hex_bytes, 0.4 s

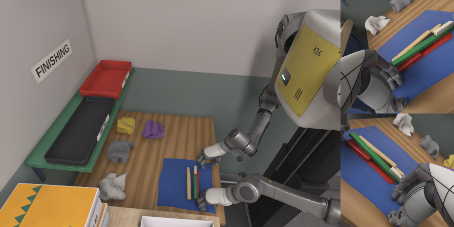R 232 869 576, -1 100 0, -100 -1 -3, 24, tips 15 31 134, 25 70 136, 6 71 136, -11 71 131. L 210 869 380, -2 100 1, 99 2 -14, 24, tips 15 -30 134, 25 -71 135, 6 -71 135, -12 -71 131. Base. Camera 885, 3 66 75, 100 -4 0

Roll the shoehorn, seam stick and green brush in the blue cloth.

7FF7FF80D800800800FFF8229527897F47477BB8007957D68017A18007FD801811800800800FFF8186ED7B77F38917DA8008607E9800845800800800800
